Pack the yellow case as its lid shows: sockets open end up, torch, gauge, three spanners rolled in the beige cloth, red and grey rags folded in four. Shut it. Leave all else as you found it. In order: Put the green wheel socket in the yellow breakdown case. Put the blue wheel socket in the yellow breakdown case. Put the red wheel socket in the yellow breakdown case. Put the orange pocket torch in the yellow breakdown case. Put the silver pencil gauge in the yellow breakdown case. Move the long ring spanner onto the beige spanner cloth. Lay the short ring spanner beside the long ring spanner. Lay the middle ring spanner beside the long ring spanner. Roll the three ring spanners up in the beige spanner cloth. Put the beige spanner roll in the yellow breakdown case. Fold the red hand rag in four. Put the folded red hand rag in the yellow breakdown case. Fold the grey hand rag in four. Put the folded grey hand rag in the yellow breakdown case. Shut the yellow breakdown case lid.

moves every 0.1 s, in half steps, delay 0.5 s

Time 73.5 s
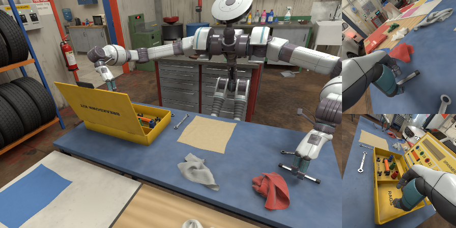C531 R397627543500600500546500411036t522530653i530586655m506587655e435603656 L617662393500600500571500570034t521469653i530415655m505415654e716600492

hold
Lt500499500
hold
L502502499
hold
hold
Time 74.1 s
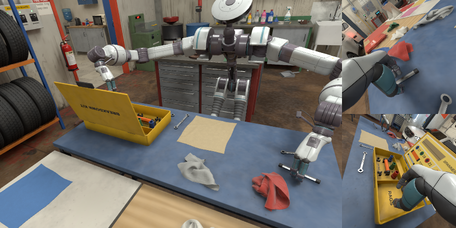C531 R397627543500600500546500411036t522530653i530586655m506587655e435603656 L617664393500600500571500570034t521469653i530415655m505415654e716600492

Li500501499
hold
L500502500t500497500i500504500m500503500
Lt500496500m500505500
Lt500496500
Lt500496500i500505500m500505500
Lt500496500i500505500m500505500
Lt500496500i500505500m500505500
Lt500495500i500505500m500505500
Lt500495500i500505500m500505500
Lt500495500i500505500m500505500
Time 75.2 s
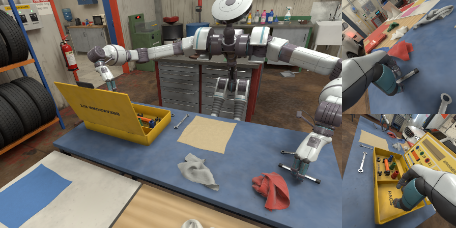C531 R397627543500600500546500411036t522530653i530586655m506587655e435603656 L617664393500600500571500570025t521465653i530420655m506420654e716600492

Lt500495500i500505500m500505500
Lt500499500i500501500m500502500
Lt500492498i500504498m500502499
Lt501485496i499508497m501503498
Lt502480493i499511495m501505497
